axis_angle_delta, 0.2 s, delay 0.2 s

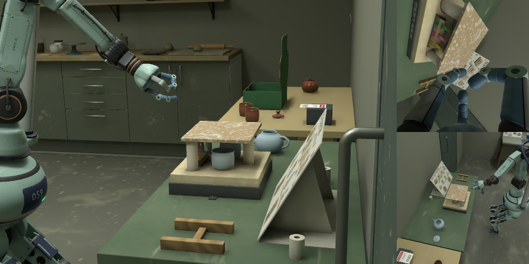R 463 194 1046, 80 -2 -60, 60 -2 80, 10, tips 0 0 147, 17 9 108, -17 10 109. Base. Camera 977 -1531 1362, -24 94 -24, 97 24 -3

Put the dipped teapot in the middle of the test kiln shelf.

position: 0.0 0.0 0.1; rotation: -0.56 -0.32 -0.76 0.1; gripper: 1.8; thumb: 0.0 -1.2 0.4; index: 0.3 0.2 1.1; middle: -0.3 0.2 1.1
base: 0.0 0.0 0.0
